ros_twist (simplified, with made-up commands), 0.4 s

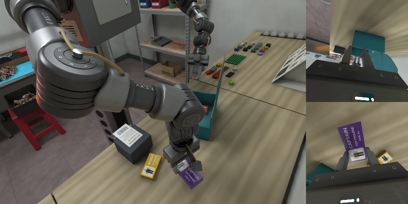R 521 -290 63, 0 0 -100, -48 -87 0, 51. L 412 194 124, 5 -70 -71, 100 7 0, 29. Base. Camera 633 -569 596, -44 65 -62, 87 48 -12

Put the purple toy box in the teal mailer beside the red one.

right_twist: {linear: {x: -0.103, y: 0.161, z: 0.090}, angular: {x: -0.01, y: -0.01, z: 0.39}}
right_gripper: {position: 0.047}
left_twist: {linear: {x: 0.000, y: 0.000, z: 0.000}, angular: {x: 0.00, y: 0.00, z: 0.00}}
left_gripper: {position: 0.029}
cmd_vel: {linear: {x: 0.000, y: 0.000}, angular: {z: 0.000}}
